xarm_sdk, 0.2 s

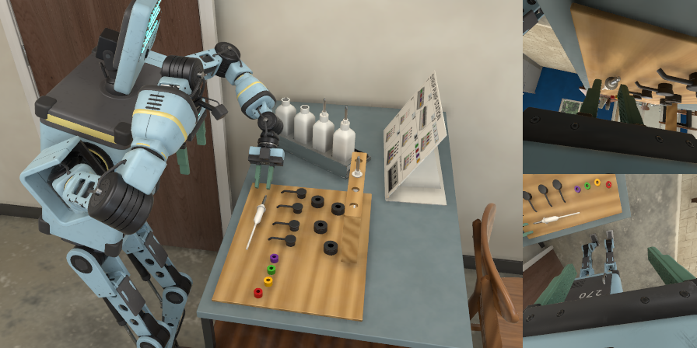R 317 -181 433, 0 0 -100, 0 -100 0, 110. L 381 203 55, 2 -77 -64, 100 3 0, 26. Base. Camera 741 -1183 1172, -20 77 -60, 97 23 -4
right.set_servo_cartesian([317.5, -181.0, 432.9, 179.9, 0.1, 0.0])
right.set_gripper_position(850)
left.set_servo_cartesian([381.4, 202.6, 54.9, 179.7, 50.2, 91.4])
left.set_gripper_position(204)
base.move(0.0, 0.0, 0.0)

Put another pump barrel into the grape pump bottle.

right.set_servo_cartesian([317.8, -181.2, 432.7, 179.9, 0.2, 0.0])
left.set_servo_cartesian([381.1, 200.5, 52.8, 179.7, 50.3, 91.3])
